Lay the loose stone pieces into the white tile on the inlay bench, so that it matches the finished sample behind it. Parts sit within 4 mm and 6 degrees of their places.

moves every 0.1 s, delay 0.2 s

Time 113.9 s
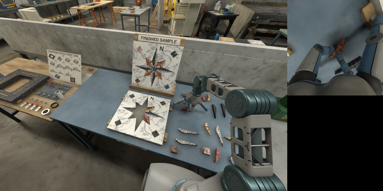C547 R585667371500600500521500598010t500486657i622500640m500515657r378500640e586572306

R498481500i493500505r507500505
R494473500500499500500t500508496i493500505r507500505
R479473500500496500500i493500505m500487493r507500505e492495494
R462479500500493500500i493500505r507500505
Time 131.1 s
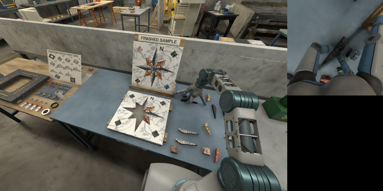C547 R592668393487599505536500593020t500480658i624500638m500519658r376500638e595587320

Rt500502499m500497498
R500501499t500504497i499500501m500492495r501500501
R497501497t500507495i495500504m500488492r505500505
R493500493t500508496i493500506m500487493r507500506
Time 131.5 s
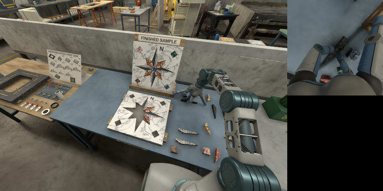C547 R592667393487599505536500593013t500483658i624500638m500516659r376500638e595587320

R491500492i493500506r507500506
R492499493i493500505r507500506
R495499495i493500505r507500505
Ri493500505r506500505
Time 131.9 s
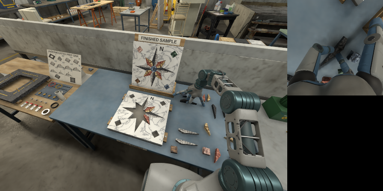C547 R589668390487599505536500593012t500484657i618500643m500515657r382500643e594586318

Ri493500505r505500504
Ri493500505r505500504
Rt500506498i495500503m500491496r502500501
Rt500502499i501500499m500497499r499500499
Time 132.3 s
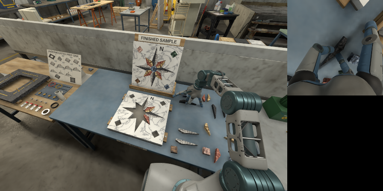C547 R588668389487599505536500593012t500484657i610500649m500515657r389500649e594585316

R500499500t500499500i505500497m500501500r497500498
Rt500497500m500503500
R500499500500500499500t500495499i503500498m500505499
R500500501499500496500t500491500i506500495m500509499r494500495
